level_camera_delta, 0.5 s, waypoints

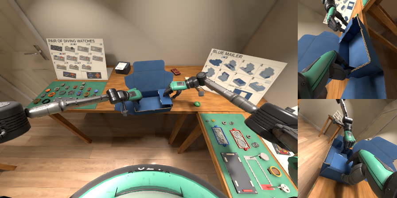R 129 487 447, -38 92 2, -92 -38 3, 24, tips 15 20 124, 15 75 125, 6 43 74, -10 40 66, -21 39 60. L -77 526 449, 0 91 42, -89 19 -40, 0, tips 15 -42 123, 16 -53 125, 6 -45 63, -10 -43 56, -22 -42 51. Base. Head 0 48. Camera 1449, 0 75 66, 100 0 0

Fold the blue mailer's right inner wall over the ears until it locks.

R500501501500500500487t500508499i501491499m501500493r500500494l501501495 L500505500499500500500t506478491i507530481m500500500r500500500l500500500 B500500500
